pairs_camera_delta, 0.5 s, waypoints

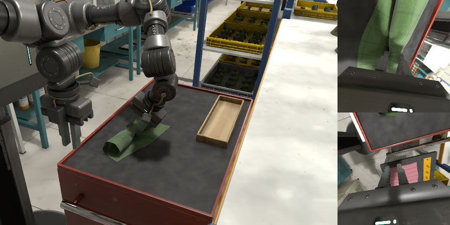R -238 71 750, -5 86 50, 92 23 -31, 20. L -114 51 1029, -50 63 59, -77 -64 2, 28. Base. Camera 596, 5 -86 -51

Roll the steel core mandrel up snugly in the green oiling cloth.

R: position x=-1 y=+0 z=+0 rotation rx=+0.1 ry=+0.0 rz=+0.0 | L: position x=+6 y=+1 z=-5 rotation rx=-0.3 ry=+0.7 rz=-1.1 grip=+22 | base forward=+0 left=+0 turn_left=+0.0
